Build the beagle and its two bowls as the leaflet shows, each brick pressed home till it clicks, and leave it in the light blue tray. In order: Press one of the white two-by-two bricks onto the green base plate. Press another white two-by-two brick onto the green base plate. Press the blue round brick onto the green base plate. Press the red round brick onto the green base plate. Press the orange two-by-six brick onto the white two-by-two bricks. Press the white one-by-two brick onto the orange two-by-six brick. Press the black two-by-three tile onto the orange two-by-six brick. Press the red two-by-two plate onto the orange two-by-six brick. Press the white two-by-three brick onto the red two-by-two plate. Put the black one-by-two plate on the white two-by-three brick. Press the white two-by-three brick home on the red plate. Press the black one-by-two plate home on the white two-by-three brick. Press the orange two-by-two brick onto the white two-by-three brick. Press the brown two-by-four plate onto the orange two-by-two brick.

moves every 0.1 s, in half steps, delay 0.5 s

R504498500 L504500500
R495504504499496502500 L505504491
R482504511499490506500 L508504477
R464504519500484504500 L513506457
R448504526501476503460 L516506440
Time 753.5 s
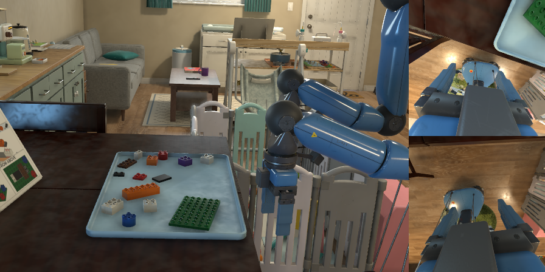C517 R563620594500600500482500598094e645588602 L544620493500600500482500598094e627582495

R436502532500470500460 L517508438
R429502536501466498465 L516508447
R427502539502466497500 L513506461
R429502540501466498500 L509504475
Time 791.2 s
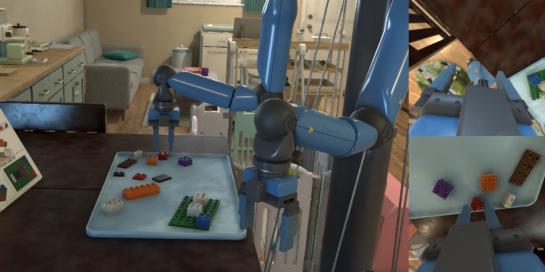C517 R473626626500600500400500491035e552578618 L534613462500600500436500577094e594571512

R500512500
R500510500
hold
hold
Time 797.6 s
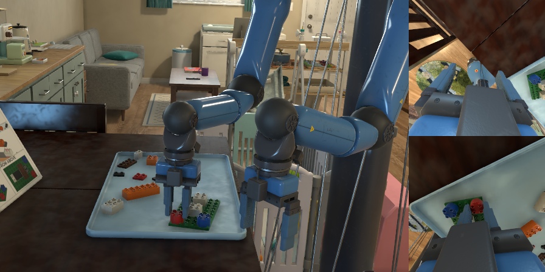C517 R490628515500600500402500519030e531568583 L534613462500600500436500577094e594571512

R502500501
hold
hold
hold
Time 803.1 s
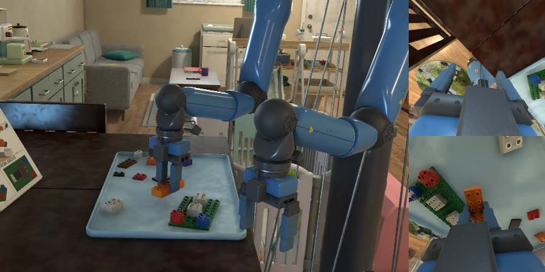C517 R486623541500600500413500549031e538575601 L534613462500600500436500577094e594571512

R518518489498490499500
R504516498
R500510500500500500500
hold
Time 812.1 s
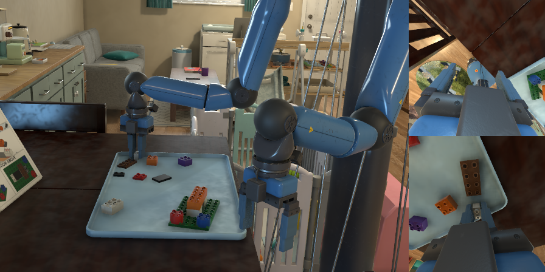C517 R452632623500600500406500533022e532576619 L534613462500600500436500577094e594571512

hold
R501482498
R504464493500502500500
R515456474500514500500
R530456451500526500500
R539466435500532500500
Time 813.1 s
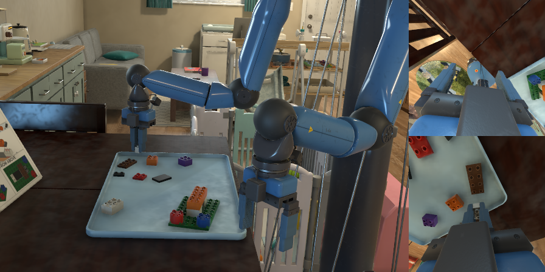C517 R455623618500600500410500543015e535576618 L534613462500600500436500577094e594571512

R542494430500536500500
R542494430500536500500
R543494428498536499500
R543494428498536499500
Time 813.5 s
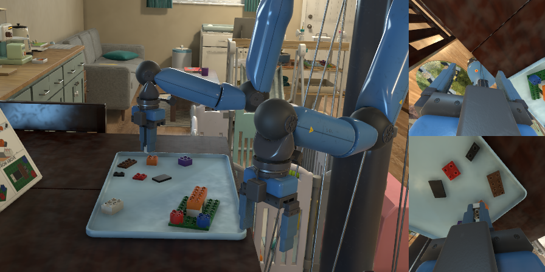C517 R466620600500600500426500568015e542577616 L534613462500600500436500577094e594571512

R543496428498536499500
R543496428498536499500
R542494430498536499500
R543494428498536499500
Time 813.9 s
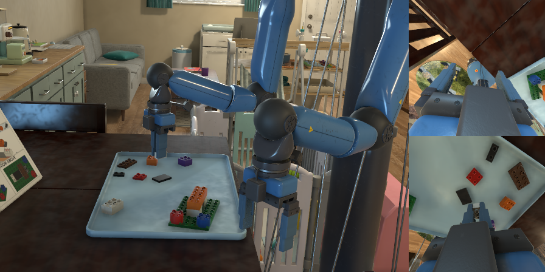C517 R474619586500600501445499583015e546578616 L534613462500600500436500577094e594571512

R543494428498536499500
R543494428500536500500
R543494428500536500500
R539494430498534499500
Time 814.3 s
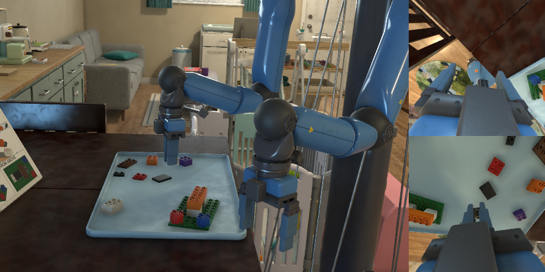C517 R484618571500600500470500595015e548578615 L534613462500600500436500577094e594571512

R536496437498532499500
R530502448498526499500
R524508461498520499500
R515514478498512499500
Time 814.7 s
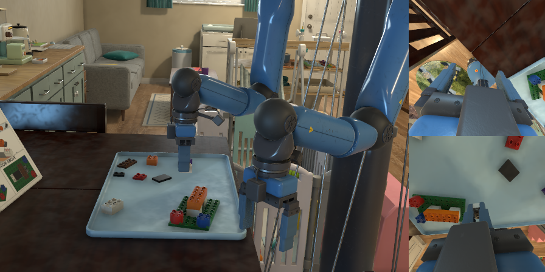C517 R494616555500600501497499600015e546578612 L534613462500600500436500577094e594571512

R505514491
R501510498
hold
hold
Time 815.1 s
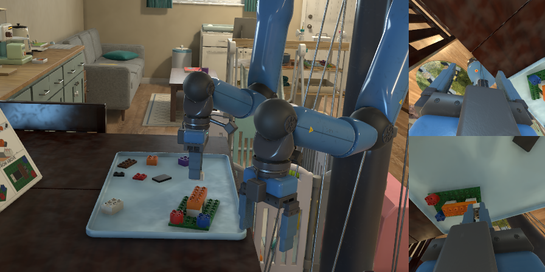C517 R501617543500600500519500598015e545577607 L534613462500600500436500577094e594571512

hold
hold
hold
R503500499
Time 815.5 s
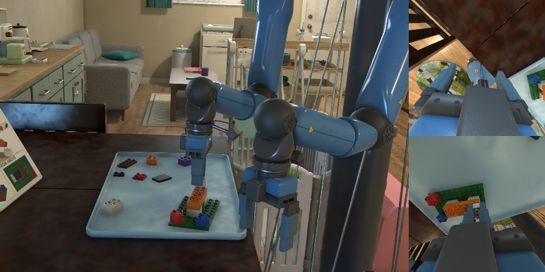C517 R501619542500600500519500598015e545577607 L534613462500600500436500577094e594571512

hold
R502502501
R500504500
R500504500
R500504500
R500504500
hold
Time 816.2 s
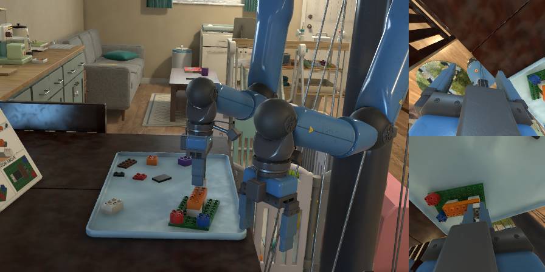C517 R501619542500600500519500598015e545577607 L534613462500600500436500577094e594571512

hold
R500508500
R500510500
R500510500
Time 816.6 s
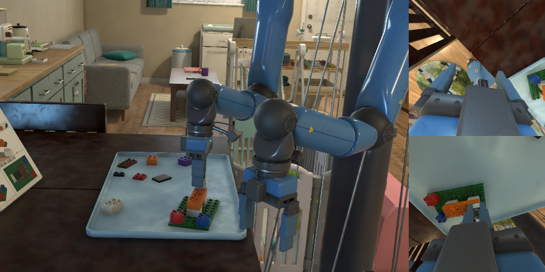C517 R501620542500600500519500598015e545577607 L534613462500600500436500577094e594571512

R500510500
hold
hold
hold
R500506500
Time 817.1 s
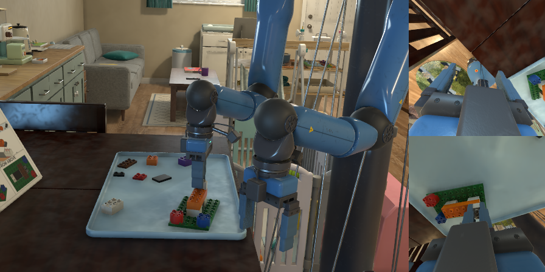C517 R501621542500600500519500598015e545577607 L534613462500600500436500577094e594571512

R500500500500500500514
hold
hold
hold
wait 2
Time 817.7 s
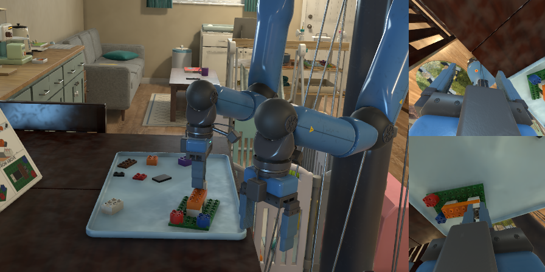C517 R501621542500600500519500598015e545577607 L534613462500600500436500577094e594571512

hold
hold
R499482502
R498464503500498500500
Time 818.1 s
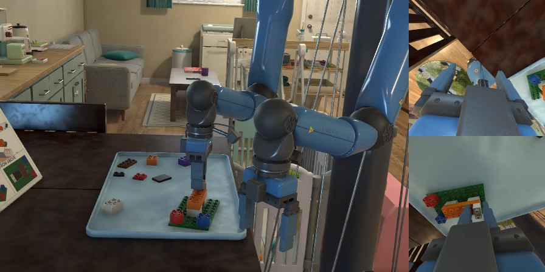C517 R501621542500600500519500598029e545577607 L534613462500600500436500577094e594571512

R490458517500488500500
R479464534502476501517
R471482543502468501500
R468498548500466500500
R469510551500464500500
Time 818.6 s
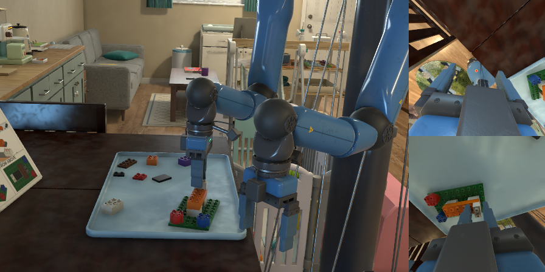C517 R501617542500600500519500598029e545577607 L534613462500600500436500577094e594571512

R469518551500464500500
R467520550500464500500
R467520550502464501500
R467520550502464501500
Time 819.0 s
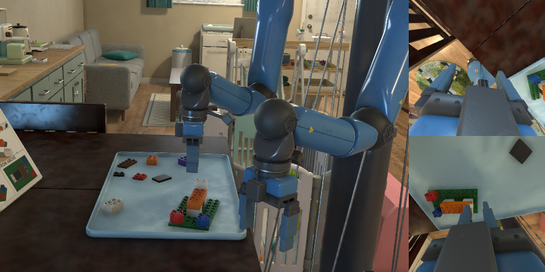C517 R494613553500600500493500600035e545577609 L534613462500600500436500577094e594571512

R468520548500464500500
R468520548499464502500
R467520550501464503500
R470520549502466501500
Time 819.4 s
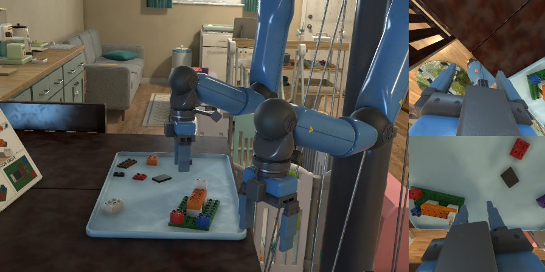C517 R488617562500600500469500595046e546578613 L534613462500600500436500577094e594571512

R473518544502470501500
R478520536500474500500
R483522525500480500500
R489522515502488501500
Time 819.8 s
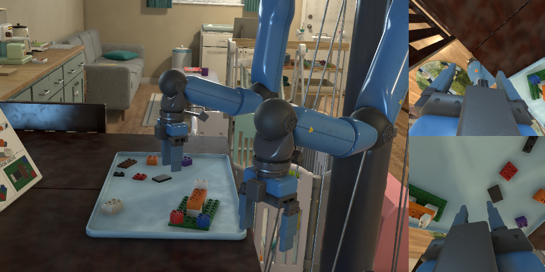C517 R481621573500600499444501583046e547578615 L534613462500600500436500577094e594571512

R496518507
hold
R501502498
hold
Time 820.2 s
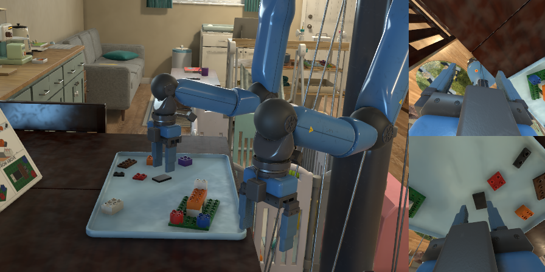C517 R476626581501600499429501570046e547578616 L534613462500600500436500577094e594571512

hold
hold
R500508500
R501516498
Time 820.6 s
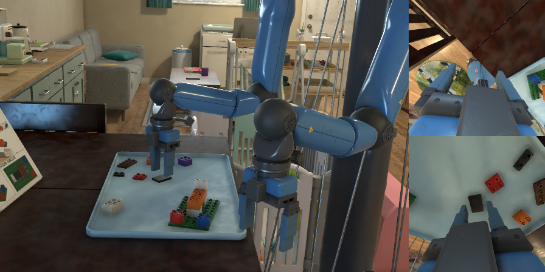C517 R475629582500600500428500569046e547578616 L534613462500600500436500577094e594571512

R503518499
R500514500
R500510500
R500506500
hold
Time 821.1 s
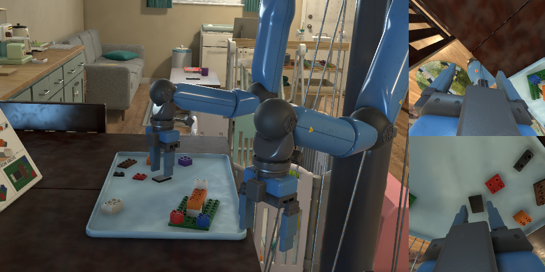C517 R475630582500600500428500569046e547578616 L534613462500600500436500577094e594571512

hold
R500500500500500500487
hold
hold
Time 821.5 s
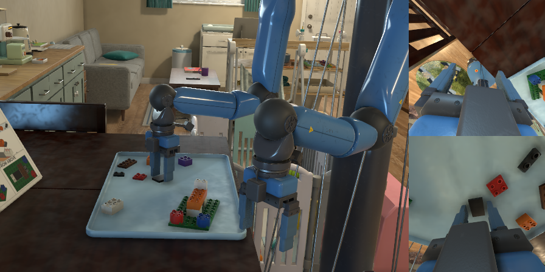C517 R475633582500600500428500569046e547578616 L534613462500600500436500577094e594571512

hold
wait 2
R500498500500500500486
hold
hold
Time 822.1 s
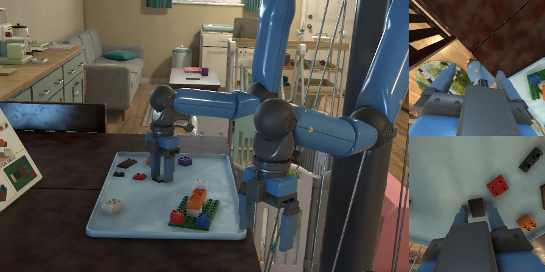C517 R475633582500600500428500569033e547578616 L534613462500600500436500577094e594571512

hold
R507486492500498500490
R512472479500494500500
R525464457500486500500
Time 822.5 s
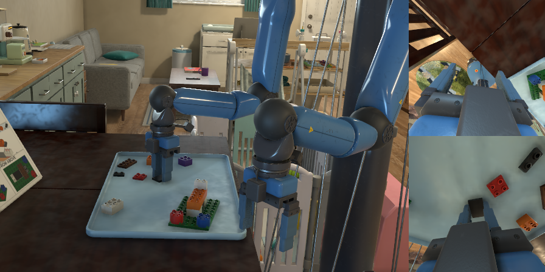C517 R475633582500600500428500569031e547578616 L534613462500600500436500577094e594571512

R535458435498478499500
R542456422498472499500
R546454416500470500500
R547454414500472500500
R546454416498472499500
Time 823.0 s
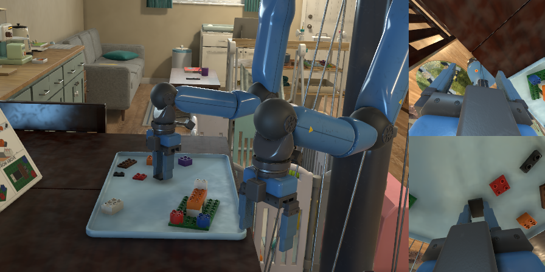C517 R477629578500600500425500567031e547578615 L534613462500600500436500577094e594571512

R546460416499470497500
R547466414499470497500
R546484416498472499500
R541506424498474499500
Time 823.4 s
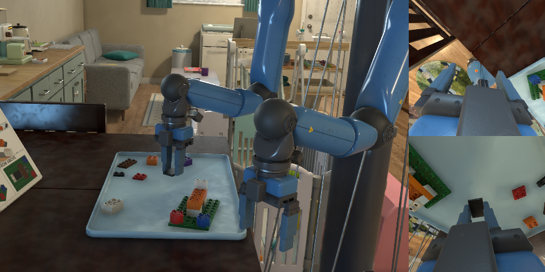C517 R488618559499600500412499548031e545578611 L534613462500600500436500577094e594571512

R525530452500482500500
R511544481
R502538497
R499524502498500499500
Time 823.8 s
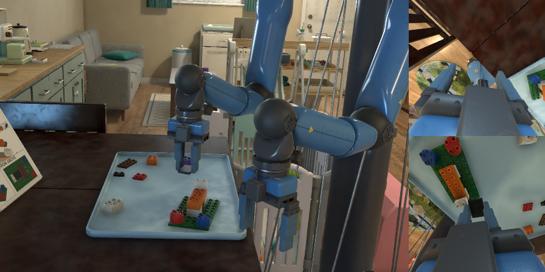C517 R498611540500600500404500527031e541576603 L534613462500600500436500577094e594571512

R499510502
R502504501
hold
hold
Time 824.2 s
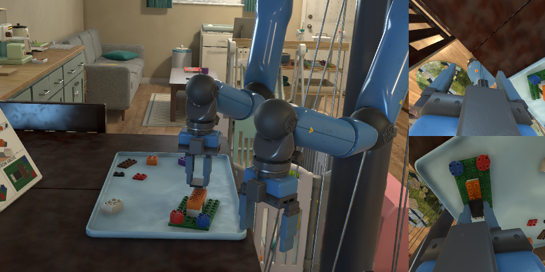C517 R501619533500600500402500519031e542576600 L534613462500600500436500577094e594571512

hold
hold
R501500503
hold
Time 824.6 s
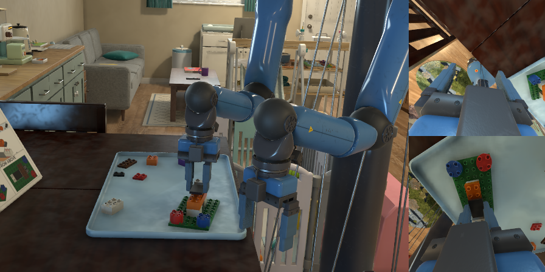C517 R501620533500600500402500519031e542576601 L534613462500600500436500577094e594571512

R501500503
hold
R500502500
R500504500
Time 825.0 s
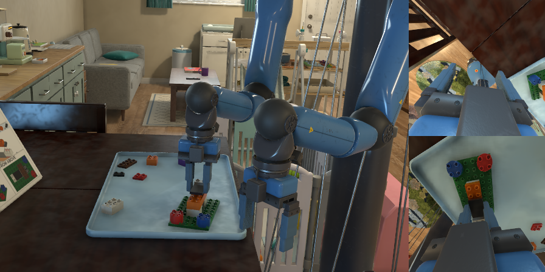C517 R501621534500600500402500519031e542576601 L534613462500600500436500577094e594571512

R500504500
R500504500
hold
hold
